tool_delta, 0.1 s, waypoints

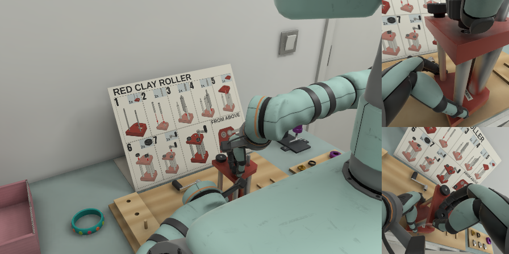R 104 453 631, -1 100 -2, -21 1 98, 21, tips 13 23 104, 18 56 105, 4 57 106. L 88 578 664, 59 74 34, 52 -2 -86, 76, tips 15 6 104, 19 -81 107, 6 -84 107. Base. Camera 614, 0 48 88, 100 0 0

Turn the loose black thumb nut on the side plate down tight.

R499500500499498487504t500497500i500503500m500501500 L496499501502499501486t492454496i499519502m499518499 B500500500
